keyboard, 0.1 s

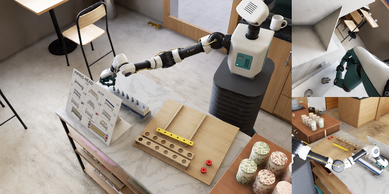R -315 1251 1302, 0 100 -2, -98 0 18, 8, tips 18 29 106, 18 61 108, 7 44 66, -10 42 59, -21 41 53. Base. Camera 2160, -4 73 69, 100 6 0

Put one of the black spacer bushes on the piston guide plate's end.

> f3 x2
